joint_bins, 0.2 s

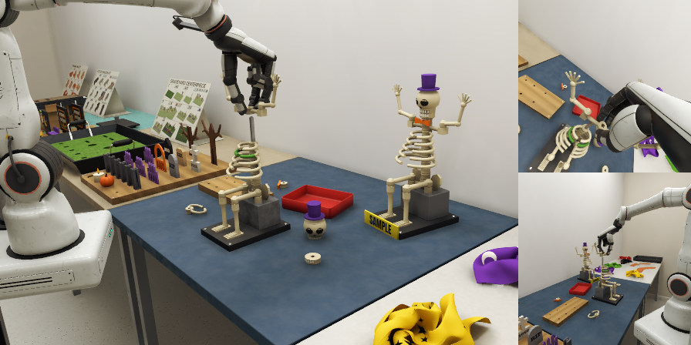R joints 1 -8 106 5 60 -54, 568 72 333, 0 -1 -100, 89 46 -1, 14, tips 22 48 176, 34 84 178, 9 84 178, -14 58 81, -31 59 73. Torso joints 442. Camera 414 -1126 542, 13 94 -30, 98 -16 -7

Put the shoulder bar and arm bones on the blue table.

151 128 135 146 138 83 0 128 130 127 128 128 128 128 127 128 128 129 127 128 129 127 128
